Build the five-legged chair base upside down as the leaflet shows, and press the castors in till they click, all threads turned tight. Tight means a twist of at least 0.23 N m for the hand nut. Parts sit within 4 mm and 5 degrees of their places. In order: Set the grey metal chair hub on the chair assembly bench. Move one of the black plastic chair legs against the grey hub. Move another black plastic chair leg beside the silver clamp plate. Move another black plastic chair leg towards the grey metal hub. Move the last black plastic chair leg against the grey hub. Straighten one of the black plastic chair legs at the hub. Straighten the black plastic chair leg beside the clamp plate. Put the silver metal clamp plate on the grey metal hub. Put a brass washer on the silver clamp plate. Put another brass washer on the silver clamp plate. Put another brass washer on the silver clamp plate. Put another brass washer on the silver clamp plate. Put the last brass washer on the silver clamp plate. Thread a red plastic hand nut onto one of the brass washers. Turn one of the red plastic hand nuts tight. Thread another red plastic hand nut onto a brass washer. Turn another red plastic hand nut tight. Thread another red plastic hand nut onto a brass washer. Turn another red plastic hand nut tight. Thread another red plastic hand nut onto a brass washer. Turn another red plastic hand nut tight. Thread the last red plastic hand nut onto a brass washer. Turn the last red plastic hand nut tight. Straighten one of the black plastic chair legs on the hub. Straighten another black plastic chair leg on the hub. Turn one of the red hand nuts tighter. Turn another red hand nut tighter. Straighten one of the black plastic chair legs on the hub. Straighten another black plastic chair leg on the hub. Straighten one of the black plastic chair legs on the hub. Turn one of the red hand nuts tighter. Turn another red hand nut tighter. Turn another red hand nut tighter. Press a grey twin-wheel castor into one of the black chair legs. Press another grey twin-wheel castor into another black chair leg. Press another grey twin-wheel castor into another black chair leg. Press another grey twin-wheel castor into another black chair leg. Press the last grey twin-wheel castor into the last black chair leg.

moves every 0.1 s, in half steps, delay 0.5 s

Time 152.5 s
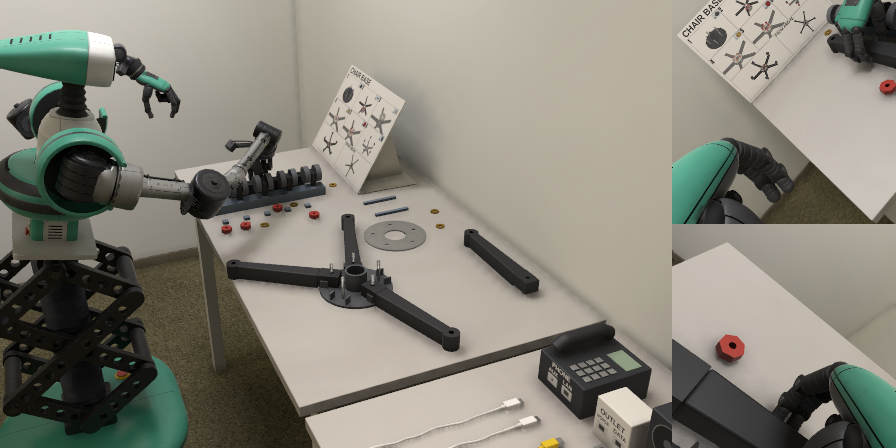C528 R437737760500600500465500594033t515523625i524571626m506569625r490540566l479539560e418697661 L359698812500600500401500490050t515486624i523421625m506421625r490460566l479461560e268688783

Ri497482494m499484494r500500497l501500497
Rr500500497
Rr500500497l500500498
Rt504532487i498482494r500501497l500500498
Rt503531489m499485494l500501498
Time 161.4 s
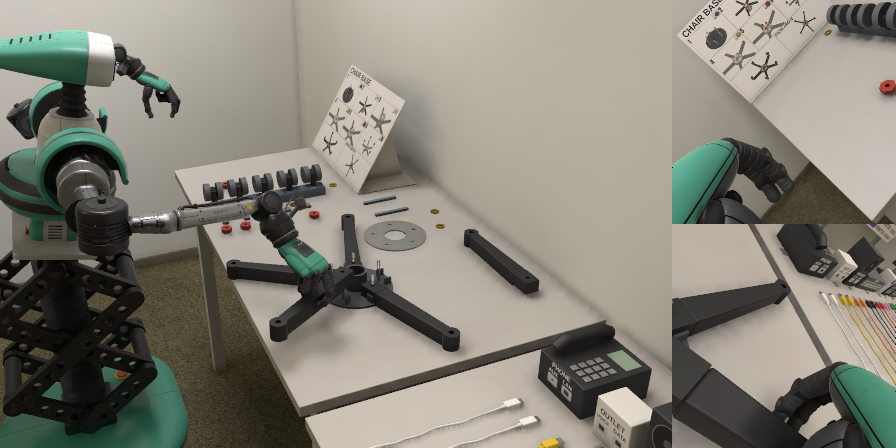C528 R483725585497600494584499446026t516525625i524566626m507566625r489543556l478541551e387665562 L360697812500600500401500490050t515486624i523421625m506421625r490460566l479461560e268688783

R493502505500506500500
R493500505500502500500
R497500503500498500500
R502500499500496500500
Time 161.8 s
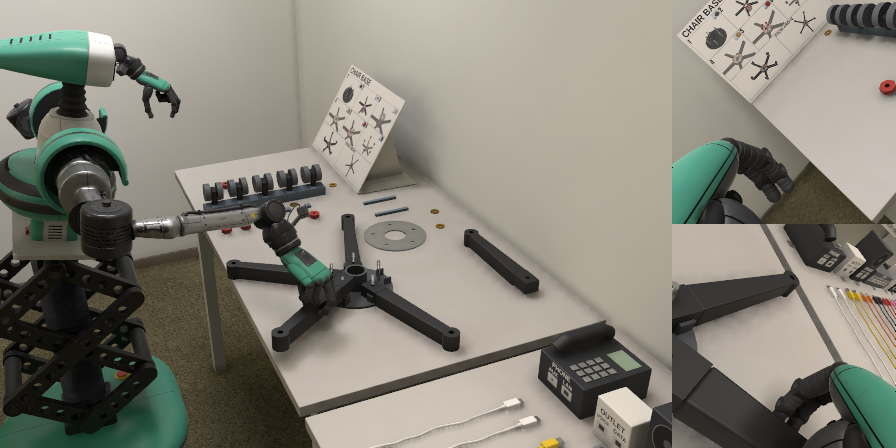C528 R483731585495600494585501447026t516525625i524566625m507566625r489543556l478541551e389667563 L360697812500600500401500490050t515486624i523421625m506421625r490460566l479461560e268688783

R506504498502494499500
R501512497504498499500t503528490m499488495
R497518499503502497500
R496518501503502497500
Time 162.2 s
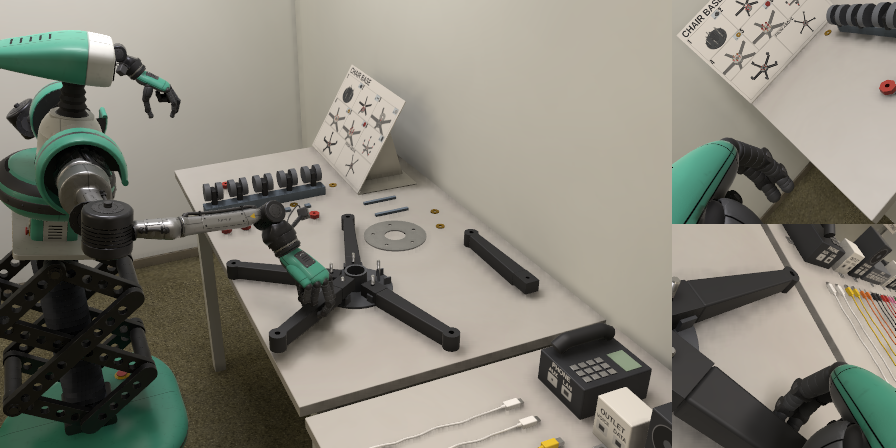C528 R482731585495600493584501445026t516525625i524566625m507566625r489543556l478541551e389668563 L360697812500600500401500490050t515486624i523421625m506421625r490460566l479461560e268688783

R498512501503500497500
R498506501
R500502500502500499500
hold
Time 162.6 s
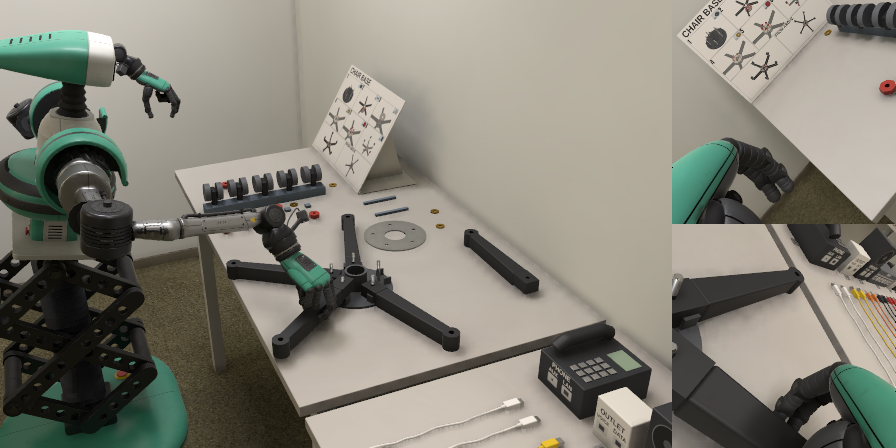C528 R483734585496600495585501447026t516525624i524566625m507566625r489543556l478541551e389667563 L360697812500600500401500490050t515486624i523421625m506421625r490460566l479461560e268688783

hold
hold
R498498501
R498500501t502522494i498488497m499490497
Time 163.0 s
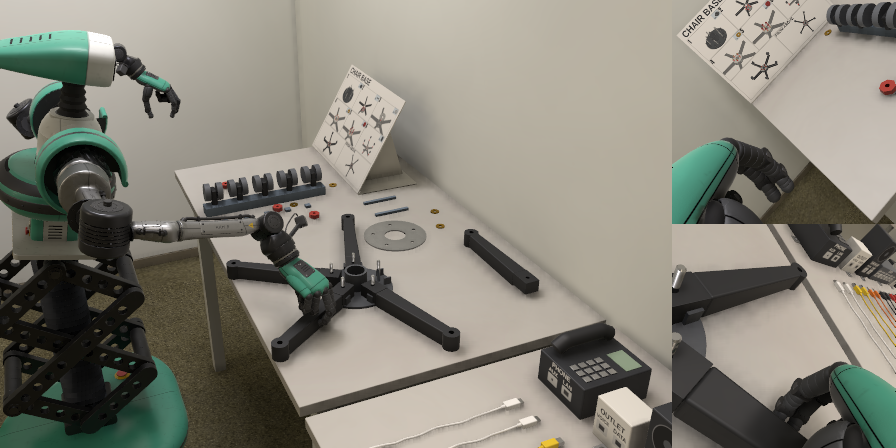C528 R483736585497600497585500447026t516526624i524567625m507566625r489543556l478541551e388667563 L360697812500600500401500490050t515486624i523421625m506421625r490460566l479461560e268688783

Rt501508498i499496499m500497499
Rt500499500i500501500m500501500
Rt500499500i500501500m500501500
Rt500499500i500502500m500502500
Rt500498500i500502500m500502500
Rt500495500i500505500m500505500r500499501l500499501
Rt499491500i500510500m500510500r500499502l500499504
